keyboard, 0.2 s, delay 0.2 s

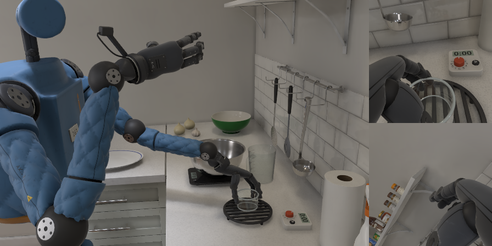R -28 55 848, 18 -16 97, 98 -6 -19, 96, tips 17 -13 122, 29 106 124, 6 107 125, -18 107 121. L 197 635 1106, 17 90 -41, -93 0 -36, 72, tips 16 -5 124, 28 -93 125, 6 -94 125, -16 -89 121. Camera 702, -1 29 96, 100 5 0

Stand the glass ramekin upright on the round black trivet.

L> f4 x15
